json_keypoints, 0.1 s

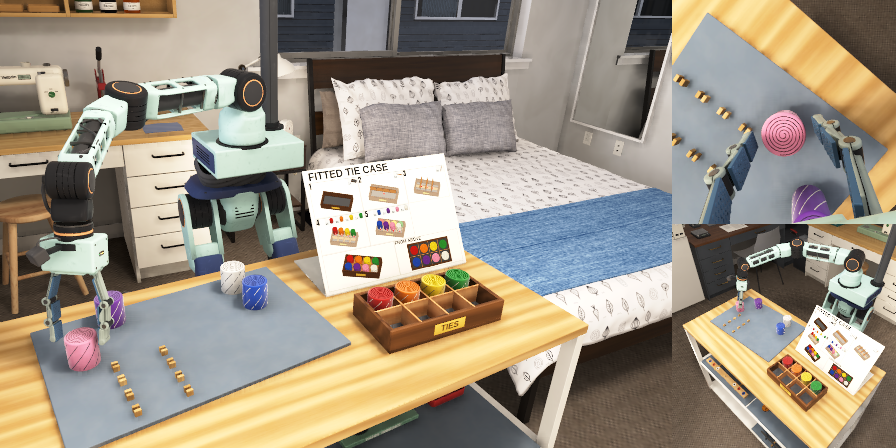R 530 -522 859, 17 -11 -98, -55 -83 0, 76. Base. Camera 1470 -558 1474, -77 48 -42, 51 86 4
{"arm": {"points": [509.2, -508.6, 976.0, 556.4, -482.0, 858.6, 503.0, -562.1, 858.5]}, "base": [0.0, 0.0, 0.000]}

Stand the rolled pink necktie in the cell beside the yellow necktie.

{"arm": {"points": [509.2, -508.6, 975.9, 545.3, -498.7, 858.5, 514.1, -545.5, 858.4]}}
